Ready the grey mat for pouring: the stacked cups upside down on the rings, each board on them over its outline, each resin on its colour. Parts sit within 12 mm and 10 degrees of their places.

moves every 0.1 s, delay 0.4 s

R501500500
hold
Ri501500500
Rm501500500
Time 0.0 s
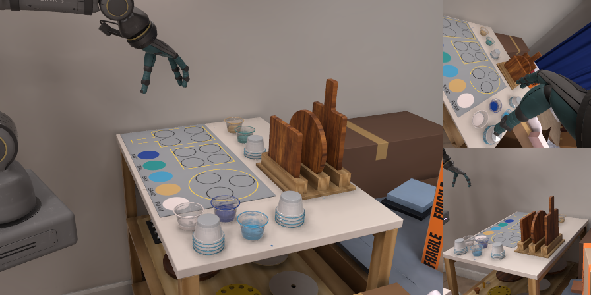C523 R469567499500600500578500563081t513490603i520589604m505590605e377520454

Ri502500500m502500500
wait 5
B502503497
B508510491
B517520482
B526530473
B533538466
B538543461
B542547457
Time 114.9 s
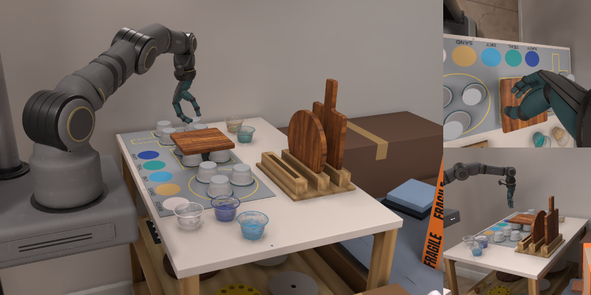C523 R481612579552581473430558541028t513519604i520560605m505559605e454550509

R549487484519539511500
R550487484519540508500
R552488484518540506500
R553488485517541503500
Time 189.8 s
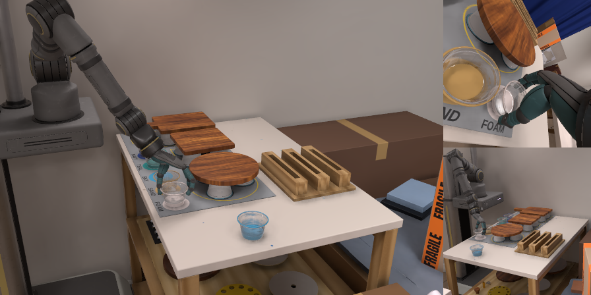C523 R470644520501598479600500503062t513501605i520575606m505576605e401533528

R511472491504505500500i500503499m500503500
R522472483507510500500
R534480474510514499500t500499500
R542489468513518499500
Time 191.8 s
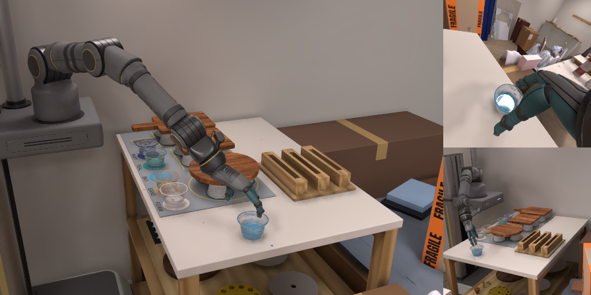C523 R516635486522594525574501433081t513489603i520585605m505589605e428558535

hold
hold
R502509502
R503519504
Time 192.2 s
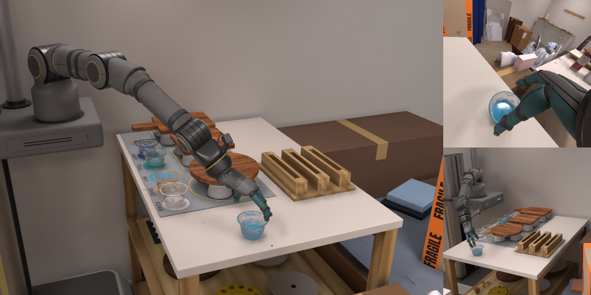C523 R519635483526593527570501429081t513489603i520585605m505589605e430567535

R503528504
R502530503
R501523502
hold
hold
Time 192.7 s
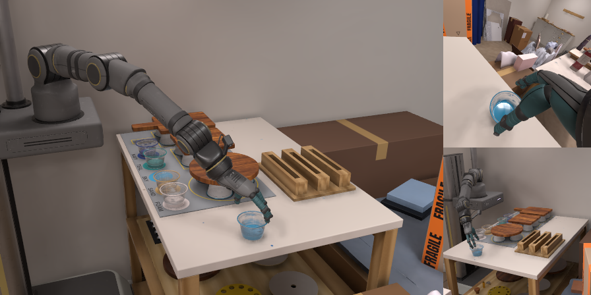C523 R520637483527593527570500428081t513489603i520585605m505589605e430569535

hold
hold
hold
Rt500507501i500497500m500495500
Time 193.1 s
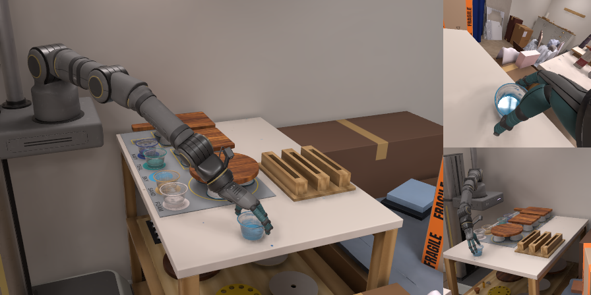C523 R520645484527593527570500428081t513489603i520585605m505589605e430576535

Rt500512501i500491500m500489500
Rt500513501i500491500m500489500
Rt500500501i500503499m500489500
Ri500505500m500501500
Rt500498500i500501501m500501500
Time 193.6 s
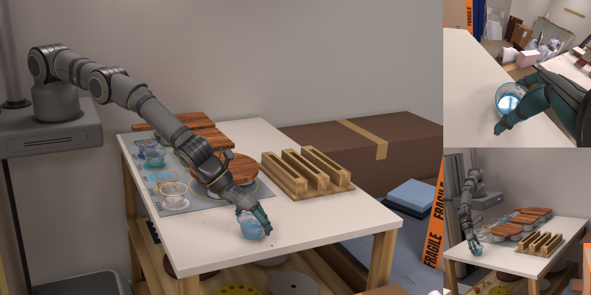C523 R520645484527593526570500428081t513490603i520584606m505589605e430577535

Rt500507501i500494500m500498499
Rm500496500
hold
Rt500504500i500498499m500497500
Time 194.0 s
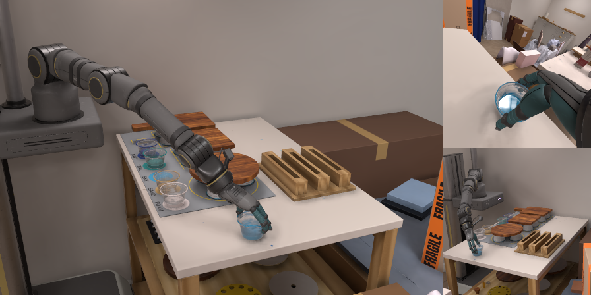C523 R520645484527593527570500428074t513495605i520584606m505578606e430577535

R500493500t500504500i500498500m500496500
R500480500i500498500
R499463501t500504500i500498500m500495500
R498447503500499500500i500497500
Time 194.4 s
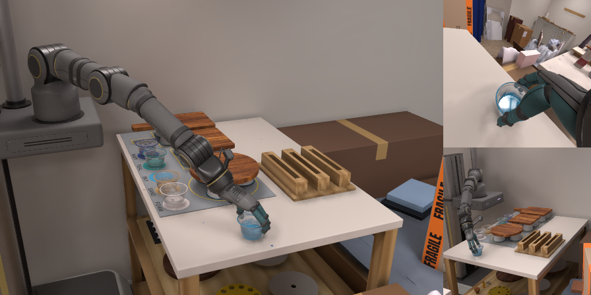C523 R520645484527593526570500428064t513501606i520578606m505577605e430577535

R490445511500495500500m500495499
R479454523500488500500t499505500m500495499
R467470535500482500500i500498500
R460482545500477500500t499506500m500495500
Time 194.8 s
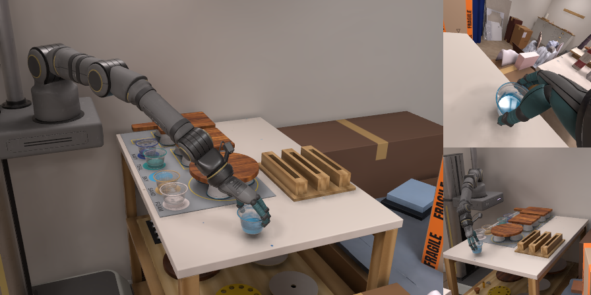C523 R520639484527593526570500428061t513502605i520576606m505576605e430572535

R456490552500475500500i500498500
R454494556500473500500
R454496557500473500500
R453497557500473500500
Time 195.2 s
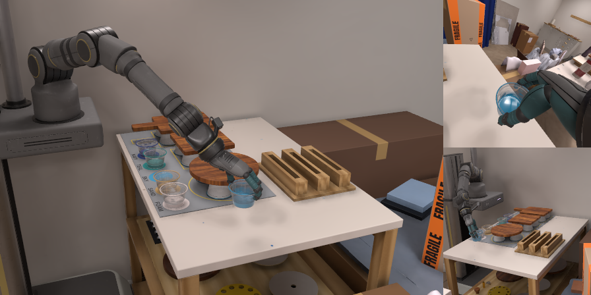C523 R514626490524593529577500437060t513502605i520574606m505575605e426552534

R453499557501473501500
R453500558501473501500e469480499
R453501558501473501500e472482501
R453502559501473500500e474484503
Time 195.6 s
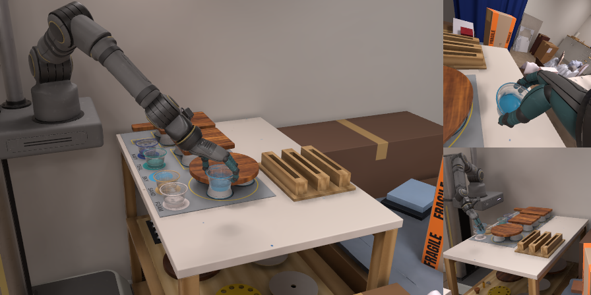C523 R499624507516593534592499460059t512503605i520574606m505574605e412538530

R453503559501473500500
R453504559501473500500t501506500i500498500m500494499
R454505560501474500500
R454505560501474500500
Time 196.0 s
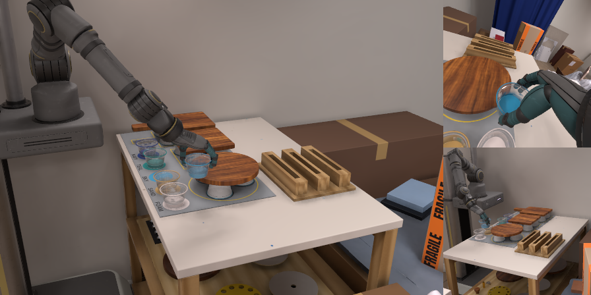C523 R484624524505593537599500487059t512503605i520574606m505574605e401531529

R457510558501475500500
R460518553500477500500
R469531542500482500500
R480543527
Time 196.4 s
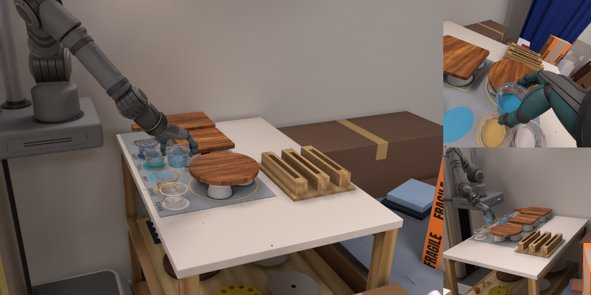C523 R470625542495593537599500514059t513503605i520574605m505574605e394527531

R490546514
R496540506
R499529503500499501500
hold
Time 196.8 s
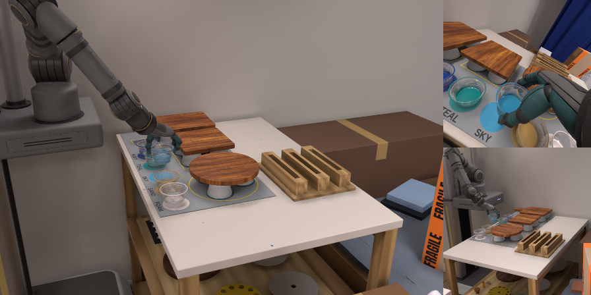C523 R457632558487593535593500537059t513503605i520574605m505574605e391527530

hold
hold
hold
hold
